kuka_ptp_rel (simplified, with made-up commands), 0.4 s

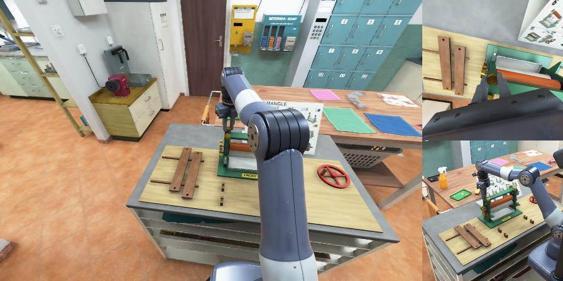R joints -17 46 40 0 94 168, 613 168 228, 0 -1 -100, 48 -88 0, 23. Torso joints 488. Base. Camera 25 166 662, 75 10 -66, 14 -99 0

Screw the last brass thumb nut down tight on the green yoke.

PTP_REL {A1 -0.01, A2 -0.02, A3 0.03, A4 0.11, A5 -0.01, A6 0.70}
GRIP(32.4)
